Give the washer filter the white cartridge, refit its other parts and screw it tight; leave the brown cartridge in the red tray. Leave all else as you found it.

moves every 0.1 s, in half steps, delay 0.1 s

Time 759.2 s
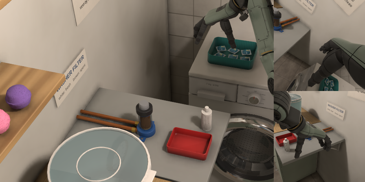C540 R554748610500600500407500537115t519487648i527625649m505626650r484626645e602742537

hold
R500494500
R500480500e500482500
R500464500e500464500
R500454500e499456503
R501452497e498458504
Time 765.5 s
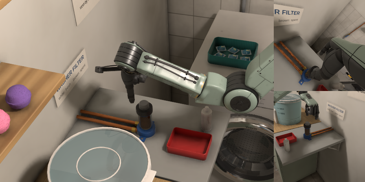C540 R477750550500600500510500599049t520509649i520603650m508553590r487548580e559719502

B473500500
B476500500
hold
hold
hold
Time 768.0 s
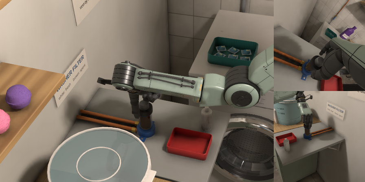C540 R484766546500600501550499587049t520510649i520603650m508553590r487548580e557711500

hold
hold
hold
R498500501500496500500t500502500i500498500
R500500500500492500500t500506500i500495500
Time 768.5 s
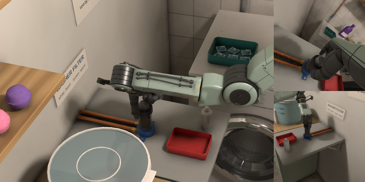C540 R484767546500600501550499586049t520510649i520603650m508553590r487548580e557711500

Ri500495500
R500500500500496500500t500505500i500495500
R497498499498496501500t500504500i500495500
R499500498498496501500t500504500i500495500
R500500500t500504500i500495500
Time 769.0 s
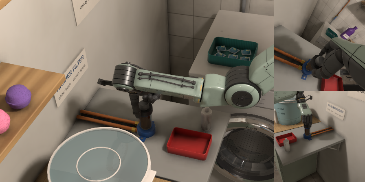C540 R484767545500600500546500589037t520517649i520595650m508553590r487548580e558712500

R500500500500498500500t500504500i500501500
R500500500500496500500t500504500i500501500
R500500500502492499500t500506499i501492499m500500499r500500499
R500500500502478499500t501521496i503476496m500500496r500500497
R500500500500458500500t503536491i505463491r500500496
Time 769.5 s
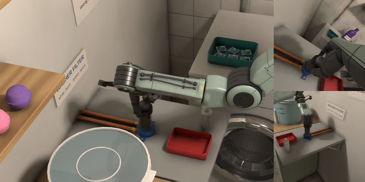C540 R484767545501600501538499593033t520521648i520593650m508553588r487548579e561714499

R500498500498438501500t503539489i505461489m500500496
R502498499498424501500t504540488i506459488m500500496r500500496
R502500499501422502500i506460488m500500496
R500500500501424502500m500500496r500500497
R500500500500424500500t503540488m500500496r500501497
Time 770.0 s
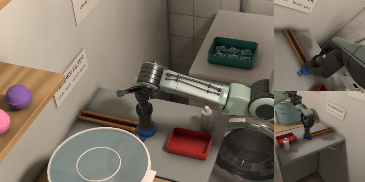C540 R484766545501600500472500596031t520522649i519592650m508553582r487549573e579726498

R501500502498428501500
R501500502499434503500m500500497r500501497
R499500503499436503500m500501497r500501497
R499500503500436500500
R499500503500436500500
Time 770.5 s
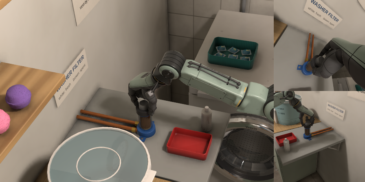C540 R484766545500600501419500559032t520521649i519592650m508554577r487550569e589730500

R499500503498436501500m500501499r500502499
R499500503498436501500
R498500504498438501500
R497500502498438501500
R497500502500434500500
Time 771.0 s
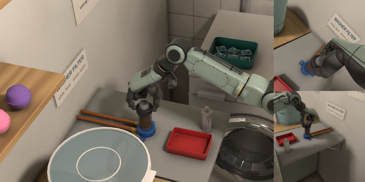C540 R484766545500600501400500503032t521521649i519591650m508555576r487552568e588728507

R497500502499432498500
R497500502497430499500
R497500502497426499500t501541488
R497500502497422499500
R497500502499424498500
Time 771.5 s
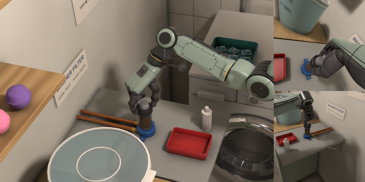C540 R485766545500600501421500439033t521521649i519591650m508555576r487552568e576719519

R497498502499426498500
R497498502499428498500
R496498501499436498500
R496498501499446498500t499540488
R496498501499464498500
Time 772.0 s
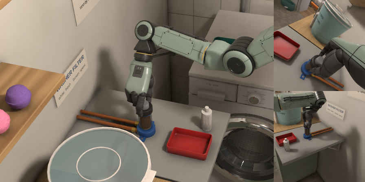C540 R485766545499600501472500404033t522521649i519591650m508555576r487552568e560703529

R496498501499484498500
hold
hold
R498500501500500500500
hold
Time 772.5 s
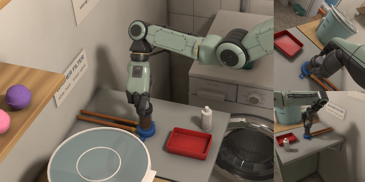C540 R485766545499600500479500402032t521521649i519591650m508555576r487552568e558700530

hold
hold
R496500501499504498500t499531492i505469493
R496500501499508498500t500511499i502489499
R496498501499508498500t500499500i499500500
Ri499500500
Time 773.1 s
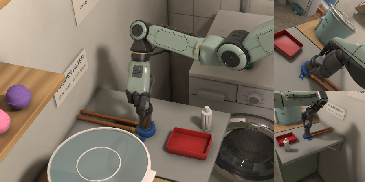C540 R485766545499600500475500403035t521520649i520592650m508555576r487552568e559701529

R498500501500504500500i499501500
R500500500500508500500t499500500
R502500499499524498500t499498500i500503500
R502500499499542498500t499493500i500507500m500499504r500498503
R502500499500558500500t499491500i501508500m500498508r500497507
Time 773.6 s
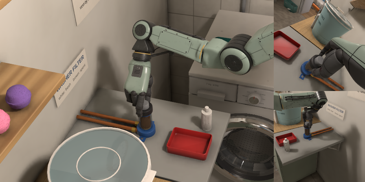C540 R484766546500600500458500409040t521516649i519597650m508554577r487552568e564707527

R502500499500568500500t499495500i500505500m500498509r500497508
R502500499500572500500t499499500i500501500m500499508r500499507
R500502500500576500500i500498500m500500506r500499505
R499502498500578500500t500501500
R499500498501576502500t500501500r500500502
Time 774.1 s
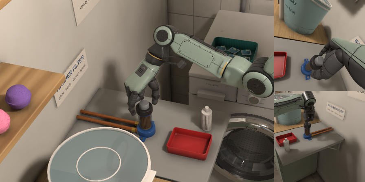C540 R484766546500600500409500458045t519511649i519600650m508552589r487548579e580722516

R500500500501572502500
R502502499500570500500
R501502497502568499500
R500502500502564499500
R498502501503562501500
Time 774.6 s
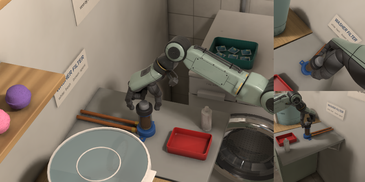C540 R485766545500600499403500523045t519512649i519600650m508552589r487549580e589729505

R498500501503564501500
R499500498502564499500
R499502498502564499500
R499502498502564499500
R500500500499566498500
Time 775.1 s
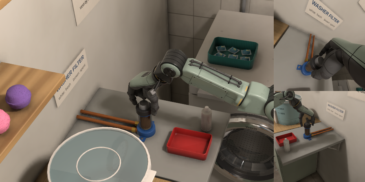C540 R484766545499600500433499574045t519512649i519600650m508552589r487549580e588729499

R500500500499568498500
R499502498502572499500
R499502498501574497500
R497500499501576497500
R498500501501580497500
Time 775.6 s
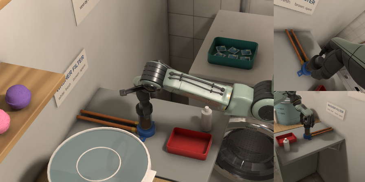C540 R484766545499600500496500600045t519512649i519599650m508552589r487549580e574723497

R500500500501580497500
R500498500499568498500
R499498498499554498500
R502498499499532498500
hold
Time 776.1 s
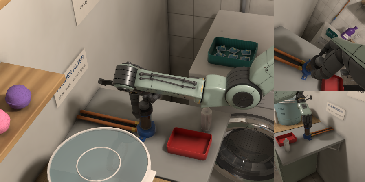C540 R484766545499600501550500586045t519512649i519599650m508552589r487549580e557711500

R502500499499502498500
R500500500
hold
R500500500
hold
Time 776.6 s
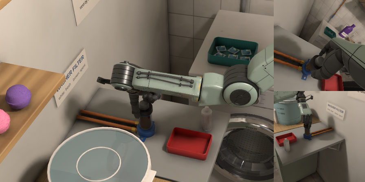C540 R484766545500600500551500586045t519512649i519599650m508552589r487549580e557711500

R500500500500498500500t500503500i500497500
R500500500500494500500t500504500i500495500
R500500500500494500500t500504500i500495500
R502500499500496500500t500504500i500495500
R500500500500496500500t500504500i500495500
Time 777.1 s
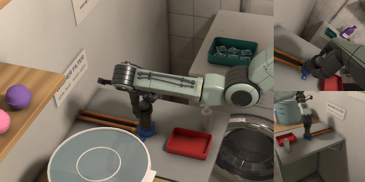C540 R484766545500600500548500588038t519516649i519594650m508552589r487549580e558712500

R500500500500496500500t500504500i500499500
R500500500500488500500t500504500
R500500500500470500500t501502500i501496500
R500500500500450500500t500508499i501489499m500500498r500500497
R502500499500432500500t500513498i502484498m500500496r500500496
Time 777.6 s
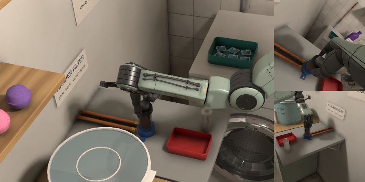C540 R484766546501600500526500596034t520519649i519592650m508552589r487549579e564717498

R502498499501422502500t500514497i502484497
R502498499501420502500t500516497i502482497m500500496r500500497
R500498500498422501500m500500496r500500497
R502498499498426501500m500500496r500500497
R503498501499430503500m500500496r500501497
